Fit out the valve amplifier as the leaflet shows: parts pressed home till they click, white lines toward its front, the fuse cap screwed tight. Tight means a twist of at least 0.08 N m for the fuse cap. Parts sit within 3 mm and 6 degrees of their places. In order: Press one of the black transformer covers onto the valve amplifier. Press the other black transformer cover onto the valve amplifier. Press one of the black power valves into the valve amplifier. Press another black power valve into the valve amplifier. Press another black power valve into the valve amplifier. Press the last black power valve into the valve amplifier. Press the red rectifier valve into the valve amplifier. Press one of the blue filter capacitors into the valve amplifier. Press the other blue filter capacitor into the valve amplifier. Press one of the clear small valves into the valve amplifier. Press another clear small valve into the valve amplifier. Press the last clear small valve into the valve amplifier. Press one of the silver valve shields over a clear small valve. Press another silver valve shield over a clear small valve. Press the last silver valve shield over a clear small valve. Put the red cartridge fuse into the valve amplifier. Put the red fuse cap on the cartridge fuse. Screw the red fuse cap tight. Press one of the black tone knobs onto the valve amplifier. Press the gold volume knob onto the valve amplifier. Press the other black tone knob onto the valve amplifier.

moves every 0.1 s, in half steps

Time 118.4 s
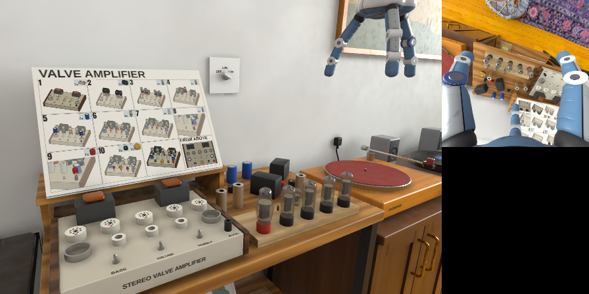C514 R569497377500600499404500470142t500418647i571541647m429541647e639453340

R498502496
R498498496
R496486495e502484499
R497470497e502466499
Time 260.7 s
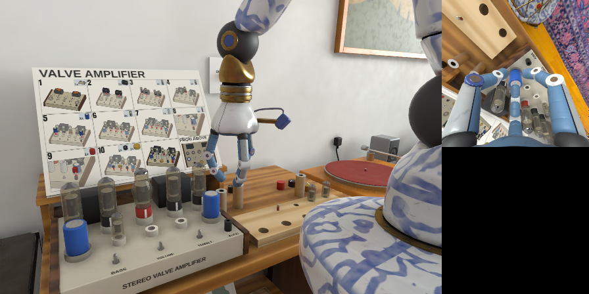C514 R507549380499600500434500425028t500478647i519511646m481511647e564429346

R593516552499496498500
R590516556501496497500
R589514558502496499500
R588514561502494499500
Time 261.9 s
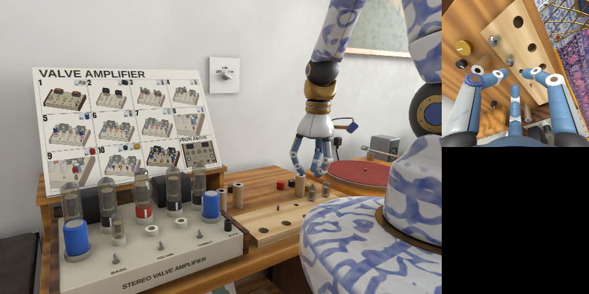C514 R562560422499600499442499419028t500478647i519511646m481511647e571433367

R515528511
R505518502
R501510497
hold
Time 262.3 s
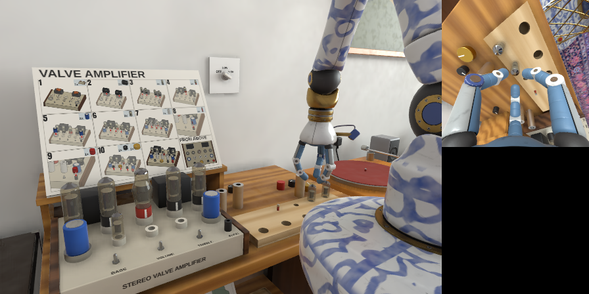C514 R564564424500600500442500419028t500478647i519511646m481511647e570435371

hold
hold
hold
R502510499
R502520499
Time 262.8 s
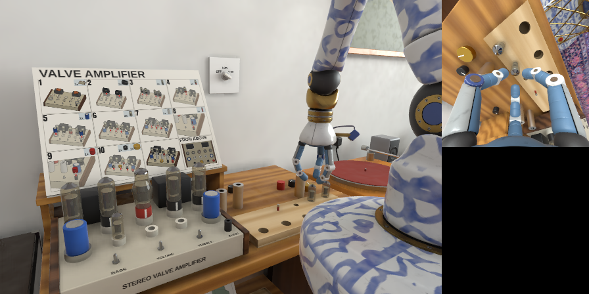C514 R563565424500600500442500419028t500478647i519511646m481511647e570435372

R502526499
R501530497
R501528497
R501522497t500504500i498499500m502499500
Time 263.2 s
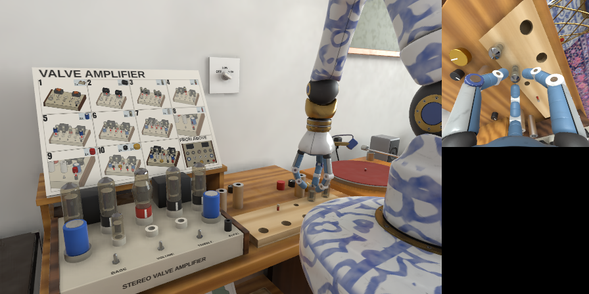C514 R563570424500600500442500419028t500478647i519511646m481511647e569438377

R501514497t500506500i496498500m504498500
R502508499t500506500
Ri496498500m504498500
R503502497t500504498i496498498m504498498
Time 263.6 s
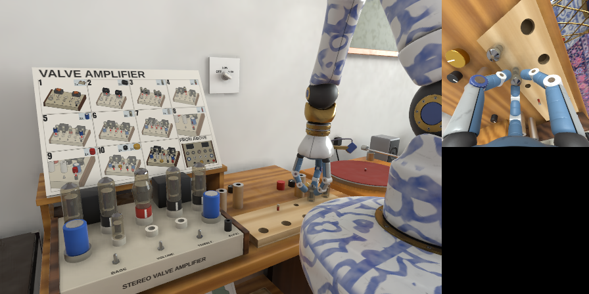C514 R563573424500600500442500419020t500484647i516509647m484509647e569439378

Rt500507497i492495496m508495496
Rt500507496i492495495
Rt500507497i491494496m509495496
Rt500508496i491494495
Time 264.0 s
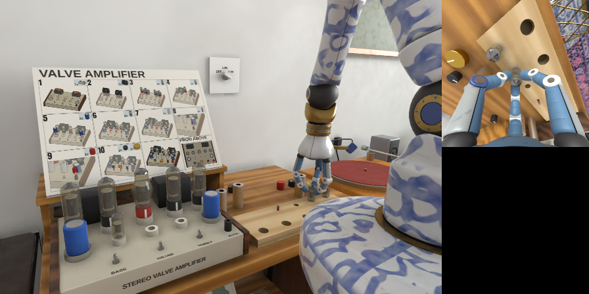C514 R563573424500600500442500419016t500485646i515509646m486508646e569439378

R501500497t500509496i489493494m511494494
R501490497
R501478497
R496464495
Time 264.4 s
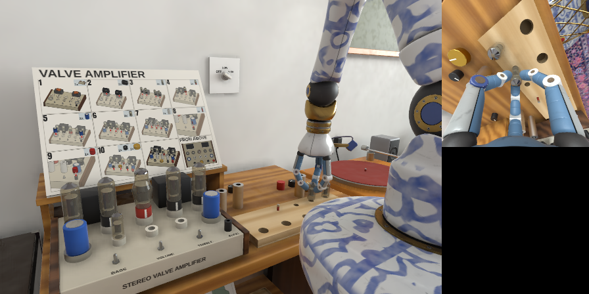C514 R563571424500600500442500419016t500485646i515509646m486508646e569437376

R487454490
R467448477t500510496i488493494m511494494
R449446465t500511495i486492493m513493493e471490467
R431454455499498498500i485491492m513492492
